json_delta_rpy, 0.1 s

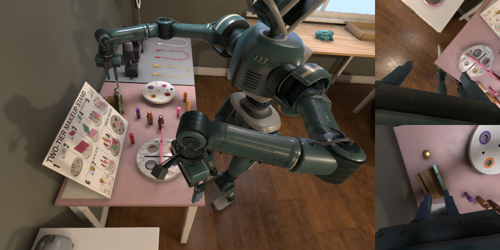R 566 -442 192, -1 -1 -100, -94 35 0, 28. L 514 289 324, 0 0 -100, 0 -100 0, 110. Base. Camera 664 507 836, -35 -57 -74, -89 45 8

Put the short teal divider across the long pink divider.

{"right": {"position": {"x": -3.5, "y": 0.8, "z": -1.1}, "rotation": {"roll": 0.2, "pitch": 0.1, "yaw": 2.8}}}
